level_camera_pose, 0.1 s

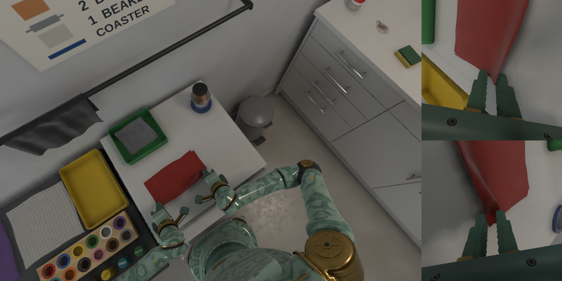R -14 918 149, -38 73 57, -41 -68 60, 14. L -195 917 19, -38 74 56, 43 68 -60, 14. Base. Camera 1795, 0 95 31, 100 0 0
R497730287462573557459432560014 L451729255462574556543568440014 B500500500

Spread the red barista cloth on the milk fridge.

R497729286462573557459432560014 L452729254462574556543568440014
